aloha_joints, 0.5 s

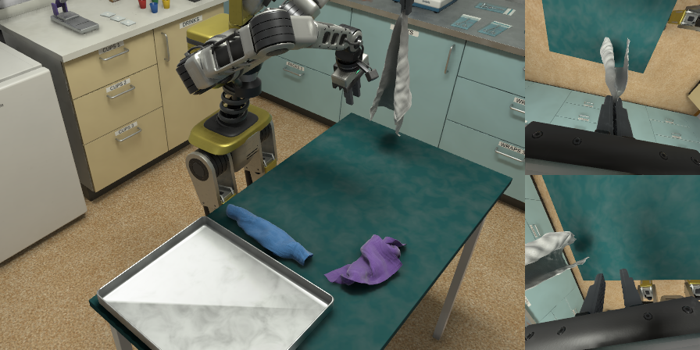R joints 127 7 -111 105 124 -49 89, 341 97 274, 3 34 -94, -8 -94 -34, 25. L joints 150 41 -117 90 120 -115 -55, 386 277 482, 2 25 -97, -100 9 0, 2. Torso joints 477. Base. Camera 881 -1111 1003, -45 64 -62, 81 58 1
[2.619, 0.716, -2.044, 1.570, 2.099, -2.009, -0.961, 0.02, 2.219, 0.129, -1.937, 1.837, 2.173, -0.857, 1.556, 0.23, 0.477, 0.000, 0.000, 0.000]

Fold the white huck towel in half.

[2.619, 0.716, -2.043, 1.570, 2.100, -2.010, -0.960, 0.02, 2.227, 0.147, -1.925, 1.841, 2.182, -0.875, 1.548, 0.23, 0.477, 0.000, 0.000, 0.000]
